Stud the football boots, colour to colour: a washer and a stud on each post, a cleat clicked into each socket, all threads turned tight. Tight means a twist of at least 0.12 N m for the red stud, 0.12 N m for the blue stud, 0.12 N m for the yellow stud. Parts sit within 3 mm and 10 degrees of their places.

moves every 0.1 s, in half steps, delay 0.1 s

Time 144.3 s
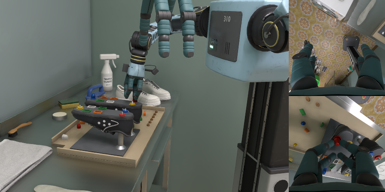C517 R488584533484599497519500402010t518487631i519514631m481507629r481492628e525517605 L508513372500600500477500597112t519566631i519434631m481434631r481566631e584467377

R504502517500616500500
R506502520501630502500
R511502519501636502500
R514502517501638502500
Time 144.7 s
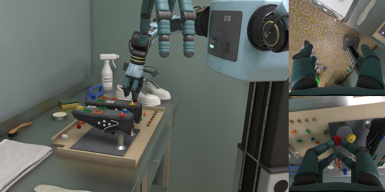C517 R489584536485599508452500413010t518488631i519514631m481507628r481493628e522518603 L508514372500600500477500597112t519566631i519434631m481434631r481566631e584467377

R517504515500638500500
R518504512500638500500i500491497
R520502508502638499500
R521502505502638499500e485506488
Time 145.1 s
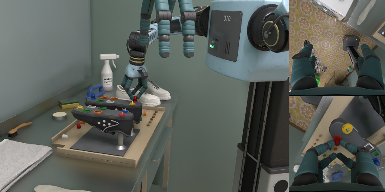C517 R491584538495599516404500473010t518488630i519514631m481507628r481493628e519521601 L508513372500600500477500597112t519566631i519434631m481434631r481566631e584467377

R521502503502636499500
R522502500502636499500
R521502495502636499500
R519502492502638499500t500503499
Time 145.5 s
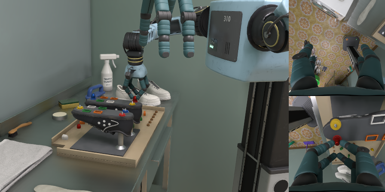C517 R494584538509599515413500549010t518488630i519514631m481507628r481493628e519521600 L508514372500600500477500597112t519566631i519434631m481434631r481566631e584467377

R517502489502638499500
R514502488500638500500
R512502485500638500500
R507502486500630500500
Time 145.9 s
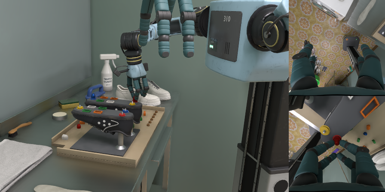C517 R496584535516599504473500596009t518487631i519513631m481507628r481493628e520521602 L508513372500600500477500597112t519566631i519434631m481434631r481566631e584467377

R505502489501594497500
hold
hold
R506502501500506500500
